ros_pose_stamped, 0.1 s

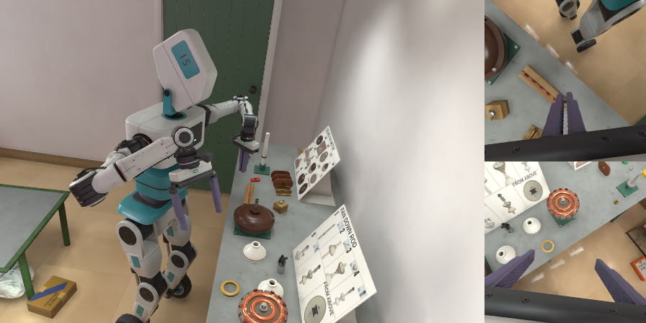R 424 -348 320, 39 -12 -91, -34 -94 -2, 128. L 277 296 135, -1 0 -100, -95 32 1, 8. Base. Camera 857 -1131 1024, -33 81 -48, 89 43 11
right_pose: {position: {x: 0.4245, y: -0.3477, z: 0.3199}, orientation: {x: 0.963, y: -0.170, z: 0.208, w: 0.024}}
right_gripper: {position: 0.1280}
left_pose: {position: {x: 0.2774, y: 0.2960, z: 0.1348}, orientation: {x: 0.584, y: -0.812, z: -0.003, w: 0.001}}
left_gripper: {position: 0.0077}
base: {forward: 0.0000, left: 0.0000, turn_left: 0.000}

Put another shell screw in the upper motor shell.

right_pose: {position: {x: 0.4245, y: -0.3479, z: 0.3197}, orientation: {x: 0.963, y: -0.170, z: 0.208, w: 0.023}}
left_pose: {position: {x: 0.2964, y: 0.2448, z: 0.1318}, orientation: {x: 0.507, y: -0.862, z: 0.001, w: 0.000}}
left_gripper: {position: 0.0000}
